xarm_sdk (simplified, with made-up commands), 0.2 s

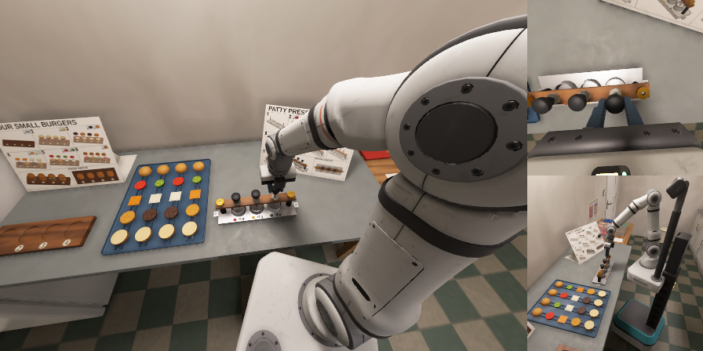R 361 217 148, 6 2 -100, 38 -93 0, 32. Base. Head 15 52. Camera -3 169 684, 60 16 -78, 25 -97 0
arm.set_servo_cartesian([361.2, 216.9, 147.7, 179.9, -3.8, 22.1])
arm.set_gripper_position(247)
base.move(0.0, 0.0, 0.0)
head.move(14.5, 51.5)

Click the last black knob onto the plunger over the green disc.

arm.set_servo_cartesian([361.4, 216.9, 140.6, 180.0, -3.8, 22.1])
arm.set_gripper_position(171)
base.move(0.1, 0.0, 0.0)
